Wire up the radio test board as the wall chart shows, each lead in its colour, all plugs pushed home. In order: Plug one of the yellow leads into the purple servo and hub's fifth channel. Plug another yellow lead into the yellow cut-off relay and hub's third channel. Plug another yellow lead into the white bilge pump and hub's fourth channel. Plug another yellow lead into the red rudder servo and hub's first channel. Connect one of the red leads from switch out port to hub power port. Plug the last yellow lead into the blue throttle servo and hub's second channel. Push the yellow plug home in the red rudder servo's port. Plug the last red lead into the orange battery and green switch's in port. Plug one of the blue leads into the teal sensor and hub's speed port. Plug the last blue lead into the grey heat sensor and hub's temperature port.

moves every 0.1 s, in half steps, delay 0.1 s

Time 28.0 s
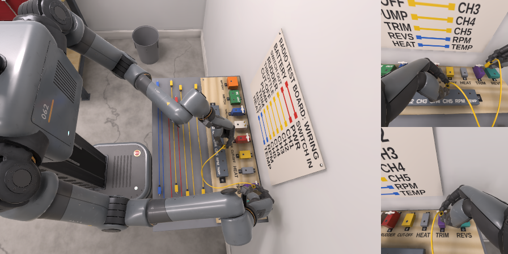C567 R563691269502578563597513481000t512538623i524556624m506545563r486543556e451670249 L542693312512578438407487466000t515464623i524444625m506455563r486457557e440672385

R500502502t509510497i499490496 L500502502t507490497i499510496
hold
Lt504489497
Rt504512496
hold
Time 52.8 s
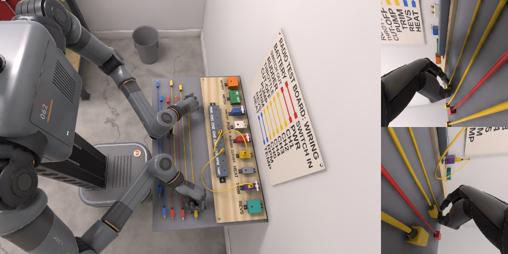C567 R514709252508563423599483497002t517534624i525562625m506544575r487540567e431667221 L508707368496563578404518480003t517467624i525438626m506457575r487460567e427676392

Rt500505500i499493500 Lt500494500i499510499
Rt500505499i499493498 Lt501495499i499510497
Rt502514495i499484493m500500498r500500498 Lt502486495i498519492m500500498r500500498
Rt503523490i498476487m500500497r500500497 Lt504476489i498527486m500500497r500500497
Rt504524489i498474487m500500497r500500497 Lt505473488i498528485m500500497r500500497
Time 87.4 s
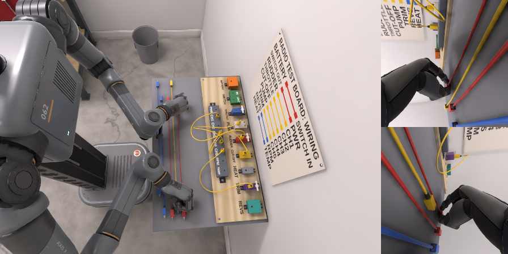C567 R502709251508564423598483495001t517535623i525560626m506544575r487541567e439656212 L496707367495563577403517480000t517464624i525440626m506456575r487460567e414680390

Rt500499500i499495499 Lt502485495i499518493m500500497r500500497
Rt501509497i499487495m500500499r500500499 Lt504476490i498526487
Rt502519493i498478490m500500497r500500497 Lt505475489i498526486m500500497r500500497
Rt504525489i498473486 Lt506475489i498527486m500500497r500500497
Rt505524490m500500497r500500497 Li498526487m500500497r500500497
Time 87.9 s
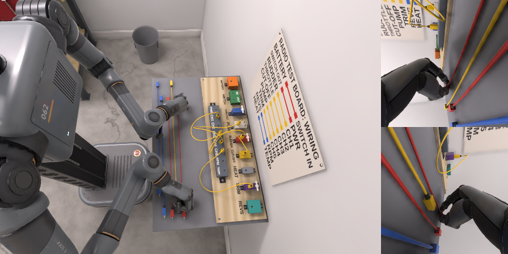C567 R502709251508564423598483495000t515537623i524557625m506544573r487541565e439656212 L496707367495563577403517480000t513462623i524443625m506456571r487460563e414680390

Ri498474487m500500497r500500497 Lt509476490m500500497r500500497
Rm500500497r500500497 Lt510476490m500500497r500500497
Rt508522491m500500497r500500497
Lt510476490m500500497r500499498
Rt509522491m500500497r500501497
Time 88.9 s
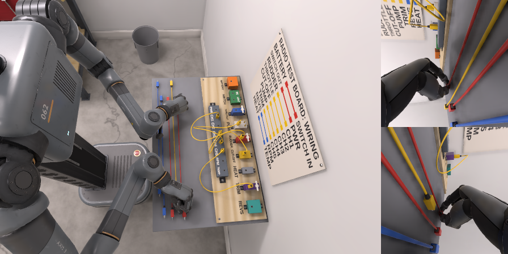C567 R502709251508564423598483495000t513538622i524557625m506544564r487542557e439656212 L496707367495564577403517480000t513461623i524443625m506455564r487458556e414680390

hold
hold
hold
hold
R504486500508498505500 L504488500492498499500e487502491
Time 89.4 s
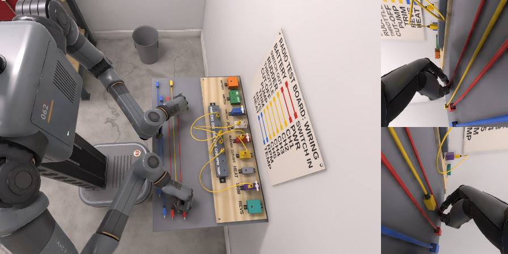C567 R502709251508564423598483495000t514538622i524557625m506545564r486543556e439656212 L496707367495564577403517480000t515462623i524443625m506455564r486457557e414680390

R510462503518496507500t510523490i498473486 L508472501480498499500e475506482
R519432509527494510500 L512452501472498496500t510477490i498524488e479506487
R525414520533492510500t510517494i499480491m500500499 L514438503466498494500t509485494i498517493
R531406540535490510500t509513496i498483493 L522430504462498493500t509486495i499515494
R534412556535492510500t508517494i498480491 L530428506462498495500t507483494i498517493
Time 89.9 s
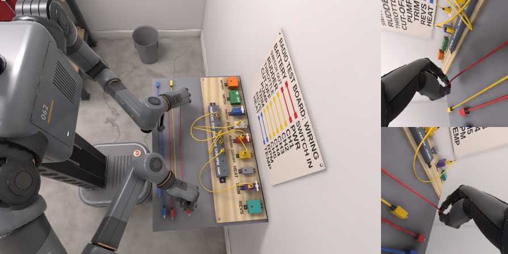C567 R507695255506579439600491497000t516537623i524557625m506545563r486543556e438649206 L499697367496579561404514475000t517464624i524442625m506455564r486457557e411681387

R537424573535492510500t506520492i498478489 L539432509464498496500t505479492i498520491
R536436583535492510500t505514495i499484493e548508533 L545436509464498496500t503486496i499514495e541494493
R536448589535492510500t505512496i499487495 L551442510464498494500e552490504
R536458595535492510500t505514496i499486495 L557448512464498494500t504485495i499515494e554488504
R535468599537492511500t504513496i499487495 L563458512462498495500t504486495i499514494e555484510
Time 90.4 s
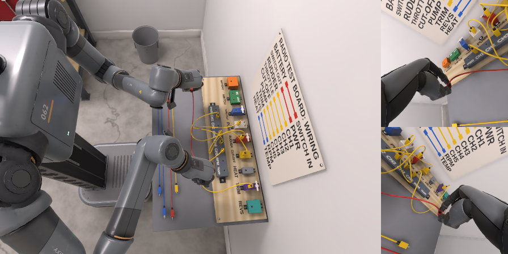C567 R518677280499596472600502504000t518535623i524557625m506545563r486543556e451651215 L513679368499596527405508468000t519464624i524442625m506455564r486457557e422680385

R535476601537490511500t504515495i499484493 L567464511462498495500t504483494i499517493e553482512
R533484601537490511500t504518494i499481492 L571474511464498494500t504485495i499515494e549480517
R533490603537492511500t504520492i498479490 L573480511462498493500t503482494i498518493e543480513
R533498603535492510500t504523491i498477489 L573490511462498493500t504480492i499520491e538484499
R533504603535492510500t505525490i498475488 L573498511462498493500t504477491i498522490e535486490
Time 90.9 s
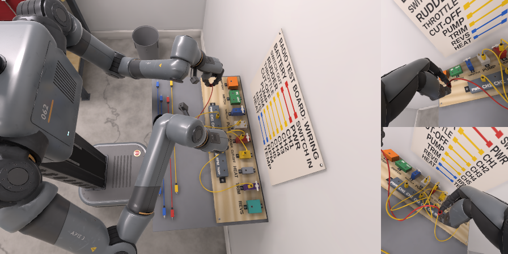C567 R526673306490600502599509512000t517535623i524557625m506545563r486543556e460655228 L530673370503600496406501465000t518464624i524442625m506455564r486457557e433675388

R531512602538492509500t506526489i498474487 L575510511462498493500t505475490i498525488e530484508
R531518602537492509500 L574518509462496493500t506473488i498527486e527482514
R531528602537492511500 L569530511464496494500
R531538600537492511500 L565542511464498494500
R528556592538494509500 L556558508462498493500t507474489i498527487e506498496
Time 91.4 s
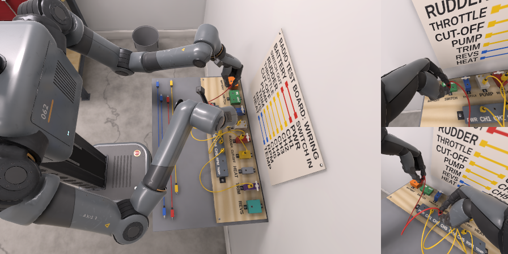C567 R534679338477591536596514525000t516536623i524556625m506545563r486543556e465659248 L551678372508591459407492465000t516463623i524442625m506455564r486457557e442671387

R527568580537494509500 L544566505464496494500e497500512
R518570555532494508500 L526562506470496496500e489504513
R512562531524496506500 L510552507476498496500
R505546510514500501500 L502534504486498497500
R500528498 L500518500t507477490i498524488
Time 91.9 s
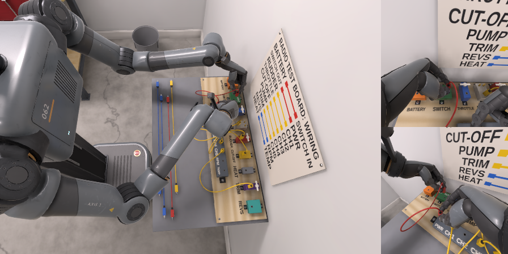C567 R538694352470577556594513533000t516536623i524556625m506545563r486543556e463663257 L558691372512577438407487466000t516463623i524443625m506455564r486457557e441671389

R498512496t507522491i498477489 L498508498t507479492i498522490
R500506498500500500500t506515495i498484493 Lt507487495i499514494r500500499
Rt506512496i499487495 L500502500t506487496i499514495
hold
Rt505512496i499487495 Li499514495
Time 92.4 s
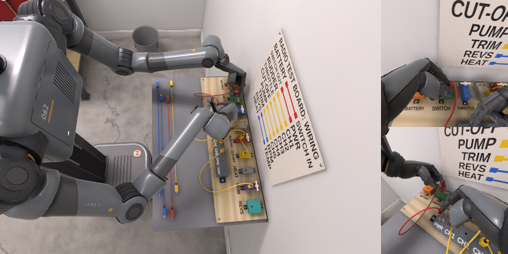C567 R538696352470577556594513533000t517535623i524557625m506545563r486543556e462664257 L558692372512578438407487465000t518464624i524442626m506455564r486457556e441671389

hold
hold
R500506500498500500500 L496506500502500500500
R500512500496500500500 L496512498
R500512500496500502500 L496512498502500500500
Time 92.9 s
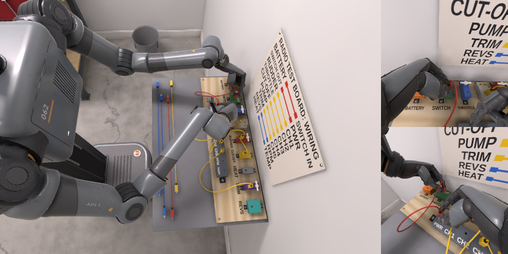C567 R538697352470578555594513532000t518535623i524557625m506545563r486543556e462664257 L558693372512578439407487465000t518464624i524442626m506455564r486457556e441672388

R500508500496500502500 L498508500504500500500
Rt500511497
L500500500
hold
hold
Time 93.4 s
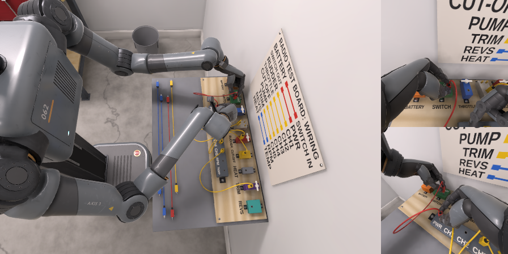C567 R538698352469579554594514532000t515535623i524556625m506545563r486543556e463663258 L558695372512579440407488465000t518464624i524442626m506455564r486457556e440672388

hold
hold
R500502500496500504500 L500502500t503486495r500500501
R500504502491500507500 L500506500
R502506504491500509500 L500510500
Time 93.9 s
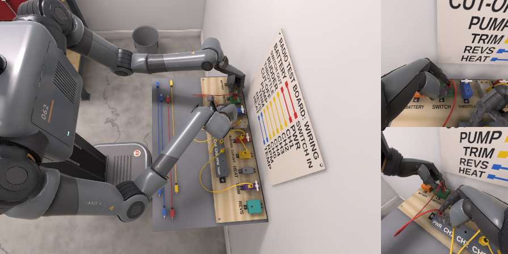C567 R538698352467579551593518532000t514535623i524556625m506545563r486543556e464662259 L558695372512579440407488465000t517464624i524442626m506455564r486457556e440672388

R502512504491500507500 L500512500
R504512504 L502512498498500502500
R502516504498500504500t504513496i499486495 L504514498t504485495i499515494
R504518504498500504500t504516495i499483493 L506516498500500504500t504483494i499518492
R506520502496500504500t504519494i498481492 L506520498t504480493i499520491
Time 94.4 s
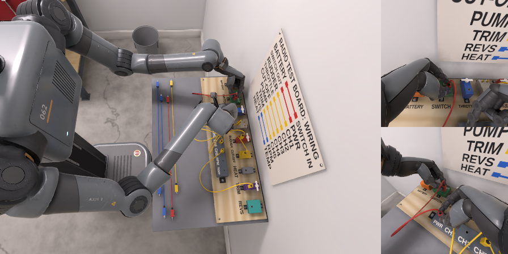C567 R538700353464580548592523531000t515535623i524556625m506545563r486543556e466660261 L558697372512579439407487465000t518464624i524442626m506455564r486457557e441672388

R504516502t504522492i498479490e506494502 L504522498500500504500t504478492i498522490
R502516500t505524491i498477489e506494494 L502522498t504475490i498524488
R502518498t507527489i498475487 L500524498t504473489i498526487
R502520496500500502500 L498524500
L500524500
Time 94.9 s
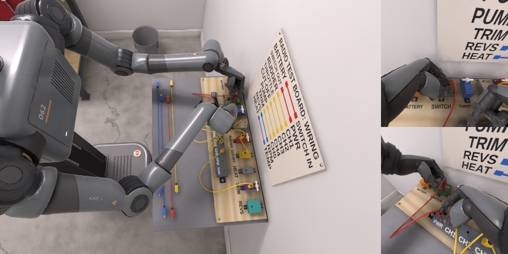C567 R539702353463580548592524531000t511535623i524553624m506545563r486543556e467659262 L558698372511579439407486465000t517463623i524443625m506455564r486457557e441671388

R506520500 L504524502
R506520502 L508520499
R506520504e506494500 L510518499
R504522506e504494496 L508520497
hold
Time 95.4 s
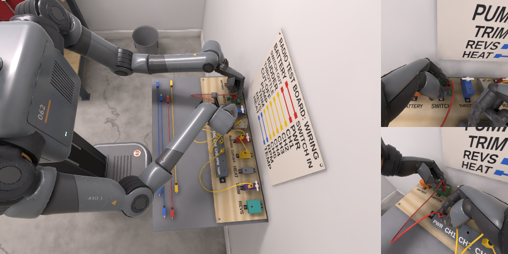C567 R539702353463580548592524531000t510535623i524551624m506545563r486543556e469658261 L558699372511579439407486465000t516464624i524444625m506455564r486457557e442671388

R502520500 L506520498
L504520498
R504520500
hold
hold
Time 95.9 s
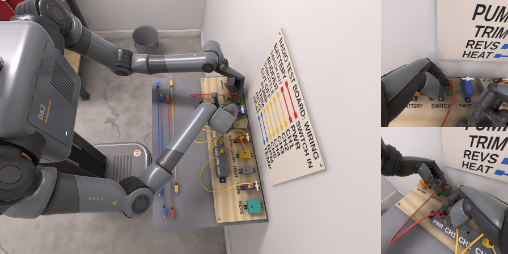C567 R539702353463580548592524531000t510535623i524551624m506545563r486543556e469658261 L558699372511579439407486465000t516464624i524444625m506455564r486457557e441671388

hold
R506518500 L500510500502500500500
R508518501 L496502500502500496500t505479492i498519491
R510516501 L498502500t502493498i499507497
R508512503 Lt500501500i500501500
R504510502 L500502500t500502500i500500499
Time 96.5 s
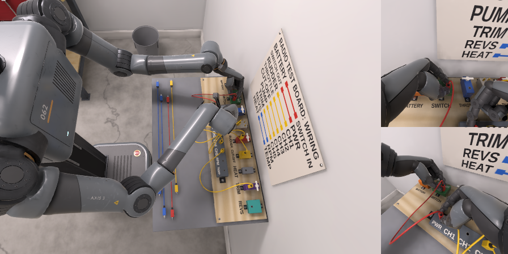C567 R540703353462580547592525531000t510533623i524550624m506545563r486543556e469657262 L557698371512579440407488465000t515463623i525441625m506455564r486457557e440672388

R502510504 Lt500503500i500500499
R500512502 Lt500503500i500500499
R498512498 Lt500506500i500497500m500500502r500501502
R500512496 Lt501506500i500495500m500501506r500501505
R504512496 Li500495500m500500506r500502506
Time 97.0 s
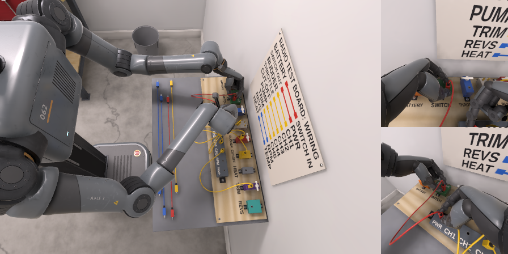C567 R539703353463580547592525531000t509534623i524551624m506545563r486543556e469658261 L557699371512579440407488465006t515469623i525438625m506455565r487458558e440672388

R506514498 Li500498500m500500506r500502506
R506514500 Lm500500505r500501505
Li500501500m500500504
R504514500 Lm500500503r500500502
hold
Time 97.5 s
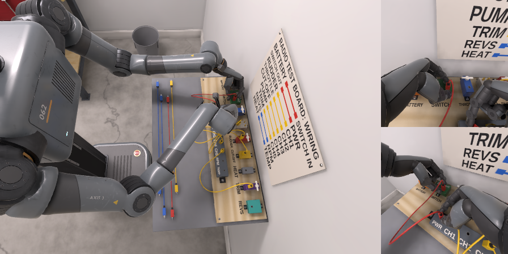C567 R540703353462580547592525531000t509534623i524550624m506545563r486543556e469657262 L557698371512579440407488465010t516472623i525435625m506456574r487460566e439672388

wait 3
L506506502
L508508503
hold
hold
R502512498
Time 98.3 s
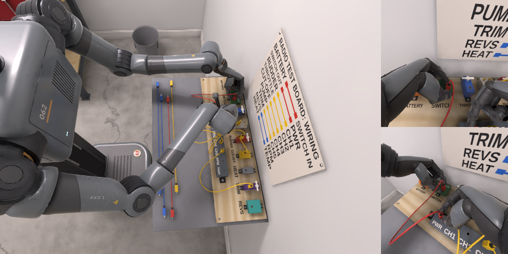C567 R540703353462580547592525531000t509534623i524550624m506545563r486543556e469657262 L558699372512579440407488465010t516472623i525435625m506456575r487460567e440672388

R498508496502500496500
R495502492504500494500m500500501
R493502491t509520494i499486493m500499503r500499502
R491502491t507505498i500501498m500498507r500498506
R493502491t505494500i501511500m500500508r500499507
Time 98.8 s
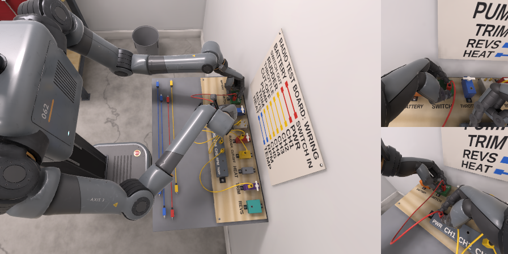C567 R539703353464580549592522532000t510536623i524553624m506544565r487542558e467659259 L558699372512579440407488465010t516472623i525435625m506456575r487460567e440672388

Rt505491501i501511500m500501507r500499506
Rt506491502i501509501m500500505r500499505
Rt503496501
Rt501499500i500501500
Ri500498500m500500501
R500498500t499502500i500497500 L500498500i500501500
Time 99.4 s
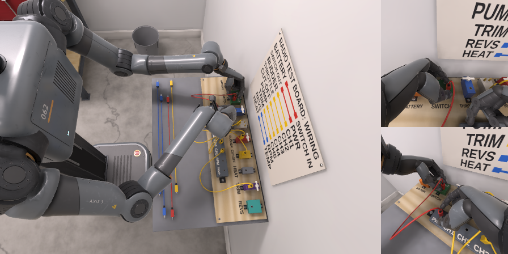C567 R538703351464580549592522531011t517528624i525566625m506543574r487540567e466660258 L558699372512579440407488465010t516472623i525435625m506456575r487460567e440672388

R502486498t500504499i500497499 L499490508t501495499i500505499m500500499
R502468494t501513497i499490497m500500498r500500498 L497480518t501499500i500502500m500501500
R503450484t500503499i500497499m500500499r500500499 L492468528t501494499i500505499m500500499r500500499
R502436476498500498500t500506498i499492498m500500498r500500498 L488456533t500501500i500499500m500500501r500500501
R495430462490502495500t499493502i500505502m500500501r500500501 L480444533508500501500r500500501
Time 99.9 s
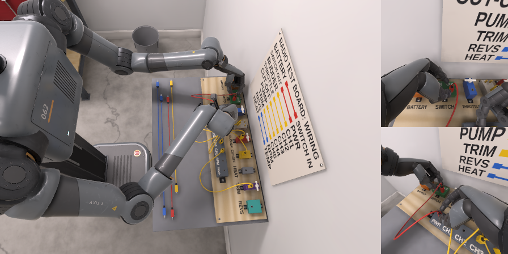C567 R539697350465580549592522531000t518536622i525558623m506544574r487540565e467659256 L558695375512579440407488465005t517469623i525439625m506456574r487460566e440672390

R485432449482504495500 L468440528518502501500
R476442438474504492500 L456444523528502504500t500501501
R470452434469504490500 L447450516534502506500
R465466431465506488500 L439462514538502507500
R459476429465506488500 L433470511538502507500
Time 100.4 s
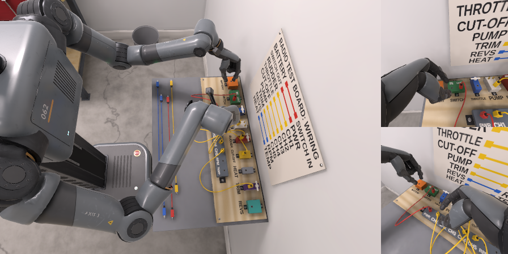C567 R534679334473591532595520523007t517529624i525563625m506544575r487540566e468654243 L546680383510591459407494464007t517470624i525437625m506456575r487460567e435672397

R455486427465506488500 L429480509536502506500
R455492427465506490500e491484451 L427488505536502506500
R453500427465506490500 L428496503538502507500
R453504429465506490500 L427500505537502509500
R453510431465506490500 L428506503537502509500
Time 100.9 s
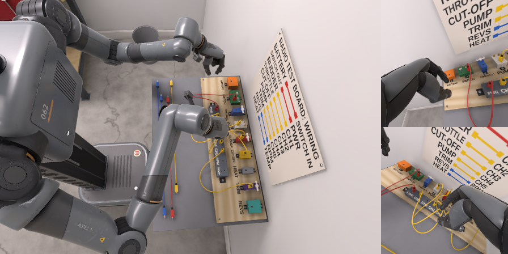C567 R523677313486599503598514512008t517529624i525563625m506544575r487540566e464651231 L527676386505600492407502464007t517470624i525437625m506456575r487460567e425673403

R453514431463506487500 L428512503538502507500
R451518432463506487500 L428518503538502507500
R451522432465506490500 L428522501536502508500e458492529
R452528435465506490500 L430526501536502508500
R452534435465506488500 L434530501538502507500
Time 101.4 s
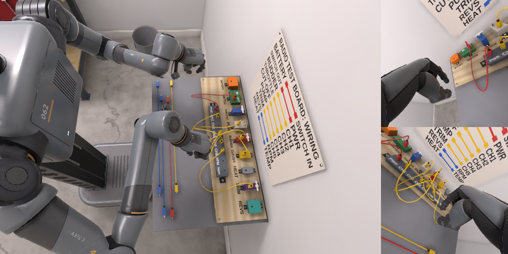C567 R512680296496597475600506505008t517529624i525563625m506544575r487540566e460650223 L510679388500598522406508466007t517470624i525437625m506456575r487460567e415672409

R452538437465506488500 L436538502538502507500
R456540441465508490500e485496481 L440540500536502506500
R465540455470506492500e491498489 L452538499530500506500
R474536468476504492500e488510497 L468536500524500506500
R480536475480504493500e457548507 L476534500520500505500
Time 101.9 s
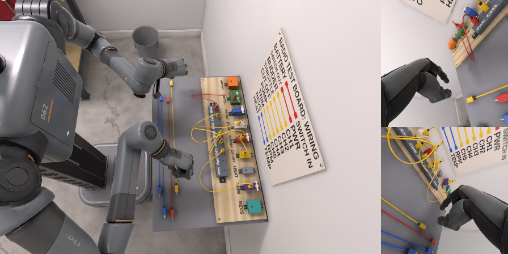C567 R499689279504584445600494499008t517529624i525563625m506544575r487540566e454649217 L493689389496584554405514471007t517470624i525437625m506456575r487460567e405670414

R484536477480504493500e414592526 L478534500522500504500
R483540479473506490500e405596542 L480538497528502504500
R485540485469508490500e431570547 L486536495532502506500e503512482
R492530495471506490500e459546543 L496526496528502506500e498520470
R500520502478502493500e474532532 L500516496520500503500e494520470
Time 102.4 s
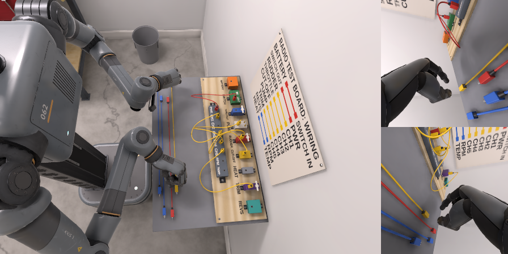C567 R495698273507569428599486496008t517529624i525563625m506544575r487540566e436669226 L488697389493568573404516476007t517470624i525437625m506456575r487460567e405672411

Re481518519 L500506498510500501500e491512479
R500502500 L498502500e489508487
hold
hold
hold
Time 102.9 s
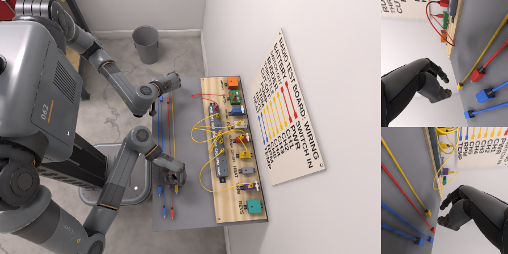C567 R495700273508563423599484497008t517529624i525563625m506544575r487540566e434671228 L488699389493563577404517477007t517470624i525437625m506456575r487460567e403674408

hold
hold
hold
L496496500
hold
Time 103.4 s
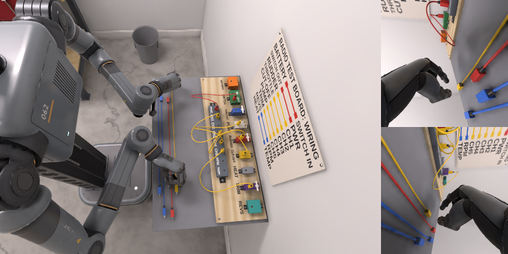C567 R495700273508563423599484497008t517529624i525563625m506544575r487540566e434671228 L488699389493563577404517477007t517470624i525437625m506456575r487460567e403674408

hold
hold
R498518504e479512511 L500510500500504500500
R495534508500498500500e465518518 L500520498500506500500
R497534508e469516516 L500524500
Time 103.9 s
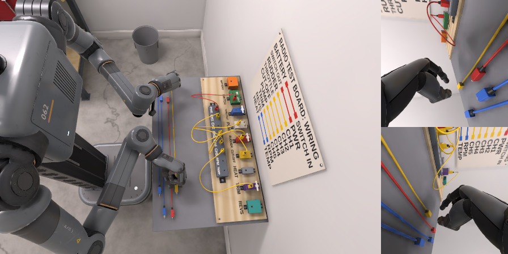C567 R495703274508563423599484498008t517529624i525563625m506544575r487540566e430673230 L487700389494563577404517479007t517470624i525437625m506456575r487460567e402673409

R502524504500498498500e479510511 L500522500
R508516501e487508509 L500520498
R514508501e493508510 L500518498
R516502501e495508512 L500514500
R514502501e493506514 L500512500
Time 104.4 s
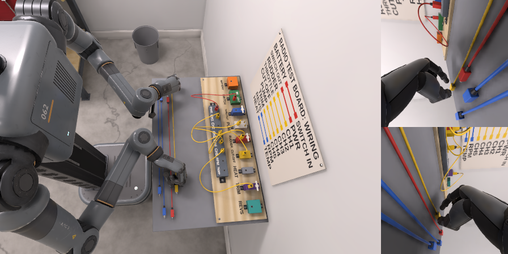C567 R496707274510563423599483499008t517529624i525563625m506544575r487540566e427675233 L488705389495563577404517480007t517470624i525437625m506456575r487460567e402674408

R506504500e487506511 L500510500
R500508500e483506509 L500508500
R498508500e483506507 L500506500
R498508500e485506507 L500504500
Re490504505
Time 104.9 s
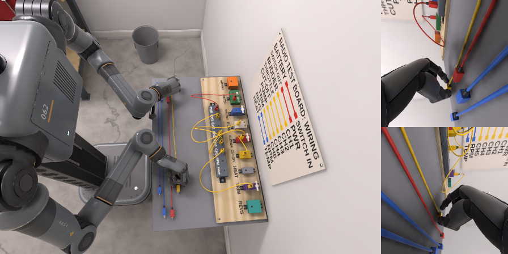C567 R497709275510563423599483499008t517529624i525563625m506544575r487540566e423677236 L488707389495563577404517480007t517470624i525437625m506456575r487460567e402674408

hold
hold
Rt501504500i500497500 Lt500496500i500501501
Rt501506500i500495500 Lt500494500i500503501
Ri499494500 Lt500494500i500504500
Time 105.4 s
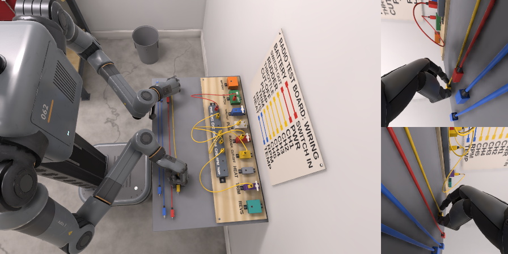C567 R497709275510563423599483499003t517532624i525561625m506544575r487540566e422677236 L488707389495563577404517480004t517467624i525438625m506456575r487460567e402674408

Rt500505500i499494500 Lt500494500i499507500
Rt500501499i500498499 Lt500494499i499508499
Rt501510497i499489496m500500499r500500499 Lt501494498i500507497m500500499r500500499
Rt502519493i498481491m500500497r500500497 Lt502485494i499516493m500500497r500500497
Rt502515495i499485494 Lt504476490i498524488
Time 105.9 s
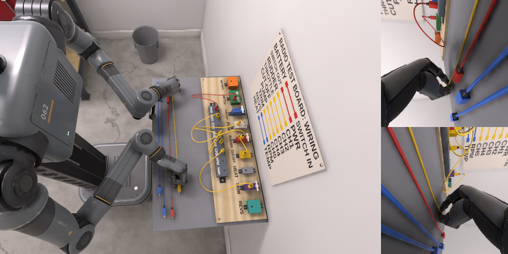C567 R497709275510563423599483499000t516536623i524557625m506544573r487540565e422677236 L488707389495563577404517480000t516463624i525441625m506456574r487460566e402674408

Rt503510497i499489496m500500497r500500497 Lt504475489i498526487m500500497r500500497
Rm500500497r500500497 Lt506476490i498526487m500500497r500500497
Rm500500497r500500497 Lm500500497r500500497
Rm500500497r500500497 Lt509477490m500500497r500500497
Lm500500497r500500497
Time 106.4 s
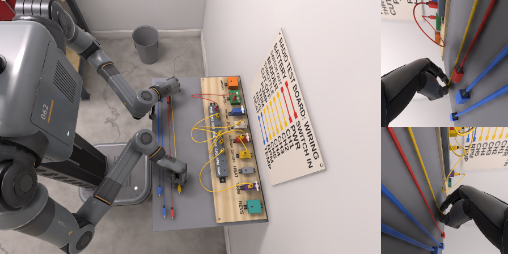C567 R497709275510563423599483499000t515536623i524557625m506544569r487540561e422677236 L488707389495563577404517480000t513461622i524442625m506456570r487460562e402674408

Rt504511497m500500497r500501497
Lm500500497r500499497
Rm500500497
Rm500501498r500501499 Lt510477490m500500497
Lm500499498r500499499
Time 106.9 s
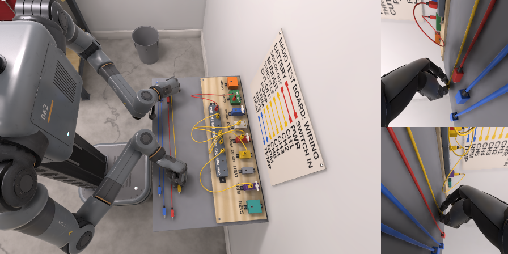C567 R497709275510563423599483499000t516536623i524557625m506544564r487542557e422677236 L488707389495563577404517480000t513460622i524442625m506456565r487459557e402674408

hold
R500498500 L500500500
R504486500508498503500 L506488500492498497500
R510470501516496505500 L512474501484494493500t510480492i498523489r500499499
R518452503526494508500 L520454499477490486500t510487496i499516494m500500499
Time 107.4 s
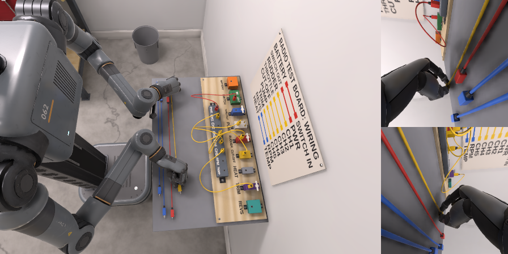C567 R498707275510566426599484499000t516536623i524557625m506545564r487542557e422677236 L489706389495566575404517478000t513461623i524442625m506455564r487458557e402674408

R524438508529494510500 L526440498471486484500t509490497i499513495
R527430512531494510500t505512496i499488495m500500499r500501500 L532432496469486484500
R533426518533492510500t505515495i499485494e525500514 L538432495469486484500
R534430526533492510500t505517493i498483492 L545436491469486484500t503487496
R536434533531492510500t505516494i499485493 L549438485469486484500
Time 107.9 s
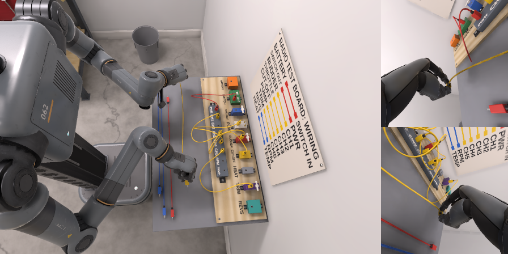C567 R506690280506587451600495502000t516536623i524557625m506545563r486543557e426677238 L498689387498586551412522459000t519464624i525441625m506455563r486457556e407677402

R537442541531494510500t505513496i499487495r500500499 L551444481469486484500e552510466
R541448547533494510500t504511497i499490496 L556450480469486484500e556506466
R540458553533492510500i499489496 L560458478471486484500
R540464555531492510500t504512496i499488495 L560464476471486484500t503486495i499514494m500500501
R540470557533494510500e545490543 L560470472469486482500t503483494i498517493
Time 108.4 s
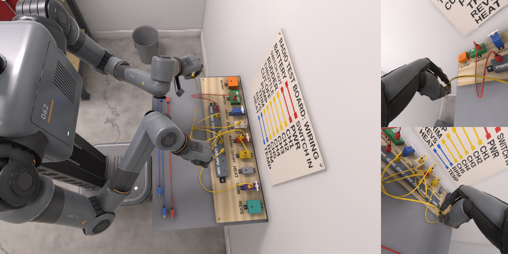C567 R517677294498598479600504508000t516536623i524557625m506545563r486543556e438677252 L514677380507597525421520442000t518464624i525442625m506455563r486457556e421678391

R542478561534492508500t505515495i499485494e549482521 L562476470469486482500t503481493i498519492
R542484565534492508500t505517494i499483493e550476503 L564480468469486482500t504478491i498521490e550488479
R542490565533494510500t505520492i499481491e544478505 L564486466469486484500t505476490i498524489e549484493
R542496565533494510500t505522491i498479490e538480505 L564492466469486484500t507474489i498526488e544482499
R540504567533492510500t505524490i498476488e530482508 L565498464469488482500e536484494
